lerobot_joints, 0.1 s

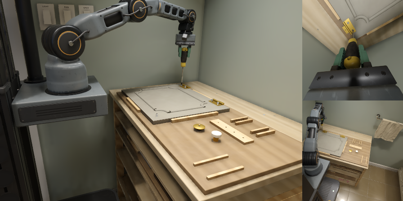R joints -19 62 37 0 82 130, 653 207 205, -1 0 -100, -93 36 1, 33. Torso joints 531. Base. Camera 50 -822 362, 35 87 -33, 93 -37 1
{"j1.pos": -19.2, "j2.pos": 62.0, "j3.pos": 37.1, "j4.pos": 0.0, "j5.pos": 81.7, "j6.pos": 130.4, "grip.pos": 35, "t1.pos": 531.0, "forward.pos": 0.0, "left.pos": 0.0, "turn_left.pos": 0.0}

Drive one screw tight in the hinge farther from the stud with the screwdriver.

{"j1.pos": -19.1, "j2.pos": 61.3, "j3.pos": 38.5, "j4.pos": -0.2, "j5.pos": 80.6, "j6.pos": 158.3, "grip.pos": 1, "t1.pos": 530.9, "forward.pos": 0.0, "left.pos": 0.0, "turn_left.pos": 0.0}
